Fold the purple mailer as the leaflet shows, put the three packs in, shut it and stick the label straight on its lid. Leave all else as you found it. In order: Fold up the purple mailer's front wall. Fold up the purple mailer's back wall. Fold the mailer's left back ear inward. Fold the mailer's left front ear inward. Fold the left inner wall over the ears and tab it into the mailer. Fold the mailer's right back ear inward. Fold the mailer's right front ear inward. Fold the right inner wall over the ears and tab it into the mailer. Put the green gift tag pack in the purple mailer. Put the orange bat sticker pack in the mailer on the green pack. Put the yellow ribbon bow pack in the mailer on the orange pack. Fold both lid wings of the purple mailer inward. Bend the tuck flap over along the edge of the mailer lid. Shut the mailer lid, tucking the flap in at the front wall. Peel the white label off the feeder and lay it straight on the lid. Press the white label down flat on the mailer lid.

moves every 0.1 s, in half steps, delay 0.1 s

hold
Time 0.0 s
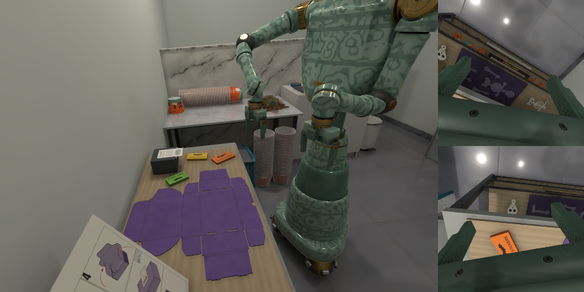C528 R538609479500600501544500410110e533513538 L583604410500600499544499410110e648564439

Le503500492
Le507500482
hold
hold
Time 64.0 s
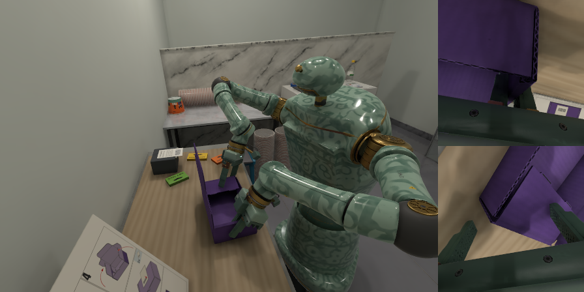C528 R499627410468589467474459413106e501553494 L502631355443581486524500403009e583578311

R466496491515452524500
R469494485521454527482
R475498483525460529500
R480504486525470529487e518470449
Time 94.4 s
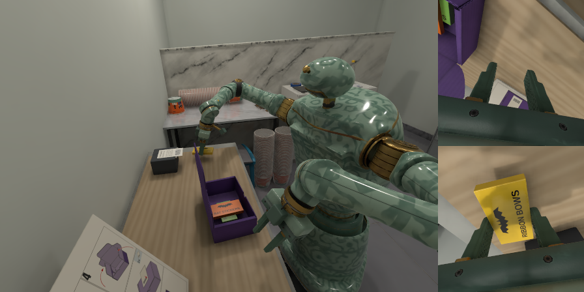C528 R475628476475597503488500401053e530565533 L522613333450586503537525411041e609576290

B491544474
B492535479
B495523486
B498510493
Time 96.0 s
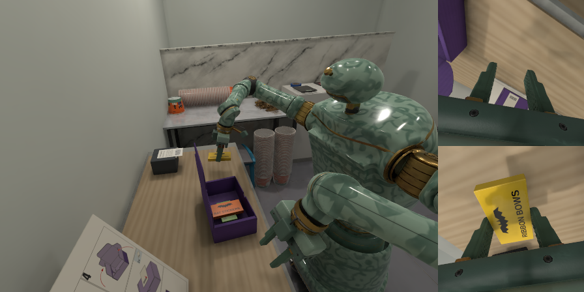C528 R494619442475597501500501400053e534556509 L523613326450586507530525408041e607576278

R533462379499482499500
R535462380499484499500
R530468379499486501500
R525474376499486501500
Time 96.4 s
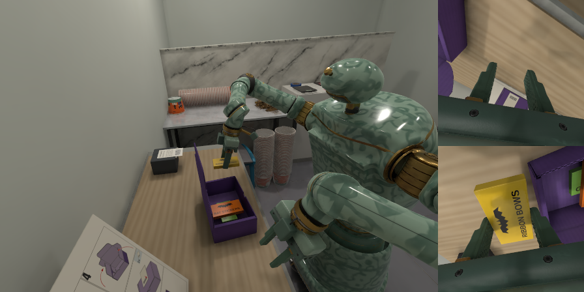C528 R501611417476597498512501401053e528550488 L523613326450586507530525408041e607576278

R519480373499486499500
R512488374499486499500
R498504388497488500500
R480522408499492501500
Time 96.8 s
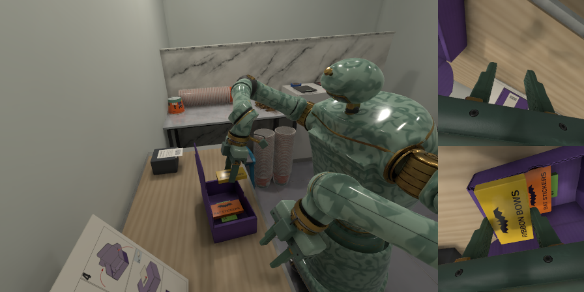C528 R503609391477597495521500402053e527550465 L523613326450586507530525408041e607576278

R468544441499496501500
R467562471
R476568490
R490564498
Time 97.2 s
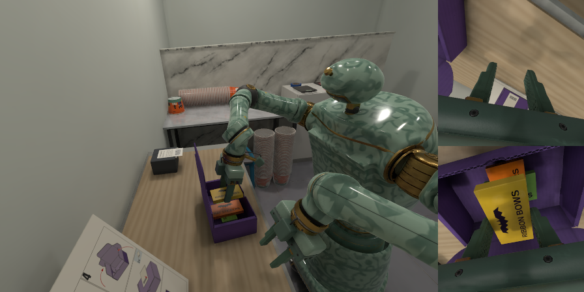C528 R497621382477597495523500403053e525558455 L523613326450586507530525408041e607576278

R499552501
R500538503
R499520501
R501506501500500500517
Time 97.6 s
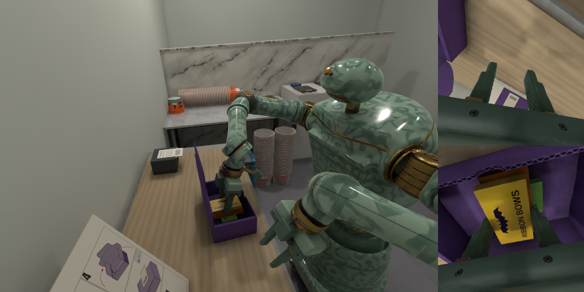C528 R497630382477597495523500403053e523562455 L523613326450586507530525408041e607576278

R501498501
hold
hold
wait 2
R500462500 L484476507507480490500
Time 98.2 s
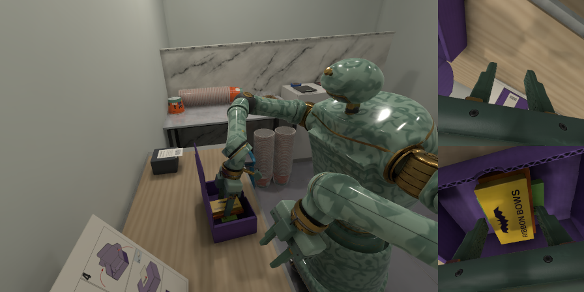C528 R497630382477597495523500403070e523562455 L523613326450586507530525408041e607576278

R500424503 L469454514513458482500
R501404518497510497500 L463444519517448478500
R502406537496524493494 L463446519517448478500
R500414564495546489500 L462446518517448478500
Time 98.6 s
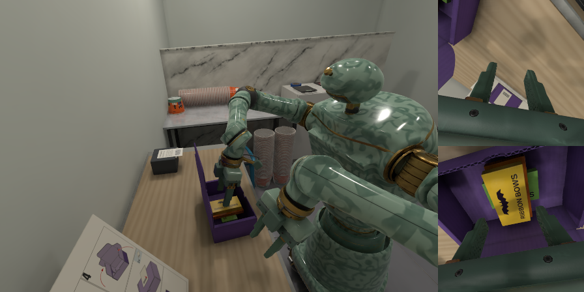C528 R497615385478597494518499402068e526553459 L517605329460592503558528424041e593568285

R500426586492562483496 L460444516517448478503
R498434602490570481500 L459444518516450479500
R497436603490572479495 L459446518516450479500
R484436593490574479500 L459448518517448478500
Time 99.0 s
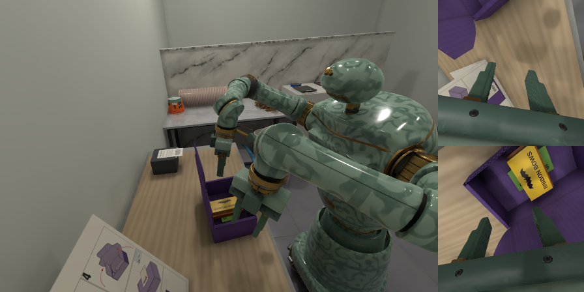C528 R496599403487599496473493404055e528546475 L508593332475597503586524455044e580559296

R468434579490576479496 L459450521517448478500
R447430563490576479500 L456452523516450479500
R431430544490574479496 L454454525516450479500
R426446516492570483500 L459464526514454480500
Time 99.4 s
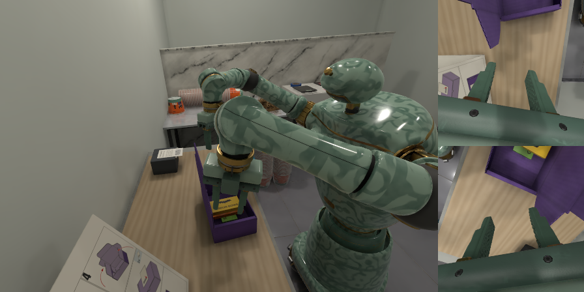C528 R488584418500600492426494433047e530543478 L499583337490599509599511493044e568552313

R428468489493564484500 L461478523513460485500
R440506469495552486500 L470502521509468489500
R458542460494538491500 L480528519507478493500
R476544470497522497500 L490528513504488496500
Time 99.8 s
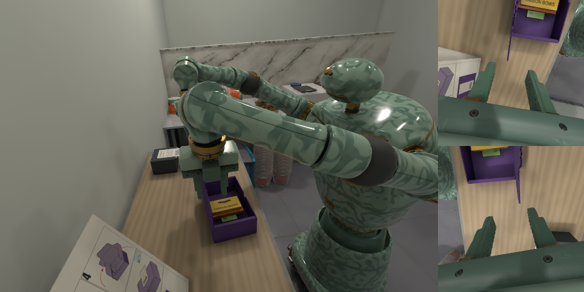C528 R474581416507599485405502470047e528548461 L492581342498599516598499520044e560552327

R492520486500508500497 L496512504
R500502497501502501497
L503498500
hold
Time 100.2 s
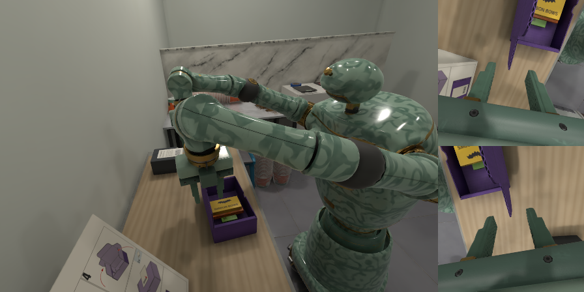C528 R472585413507598484403503477044e527550460 L491584343499598518597497524044e559553328

hold
hold
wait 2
R506524497 L503518503
R510548496 L503538506
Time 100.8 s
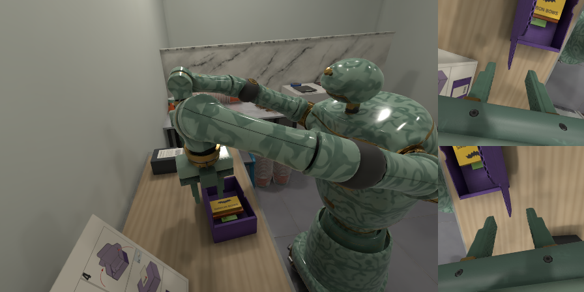C528 R472586413506599484403503477044e527551461 L490584343499598518597497523044e560554326

R510562493 L500548508500498500500
R510560493 L500546508
R513558493499500499500 L503544509
R511554495499500499460 L504546507
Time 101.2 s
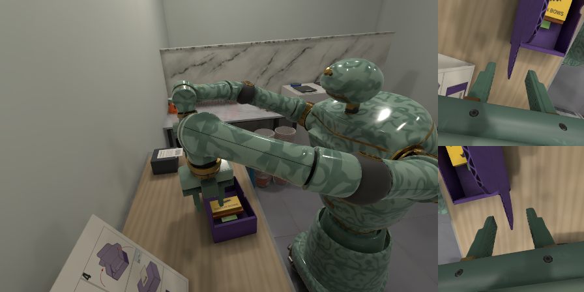C528 R474599411507599484403503477044e524556468 L490594345498598517597497524044e560560321

R507534496500500500460 L501546507
R504512499500504500464 L501542507501498499460
R507498502500518500500 L503526506500498500460
R513498502500536500500 L503508503500496500474
